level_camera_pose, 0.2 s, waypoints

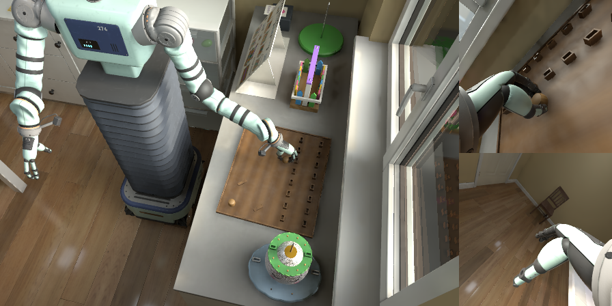R -641 1067 621, 0 100 0, -22 0 -98, 81, tips 13 -10 103, 18 89 104, 3 90 105. L 194 1377 806, 0 100 0, -99 0 16, 23, tips 13 -23 104, 18 -58 105, 3 -58 105. Base. Camera 1405, -2 85 52, 100 3 0
R340767405500600500478500402081t500500500i500500500m500500500 L548844452500600500401500516023t500500500i500500500m500500500 B500500500

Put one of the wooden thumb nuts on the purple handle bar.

L548841451500600500401500516008t501489497i500508498m500504499
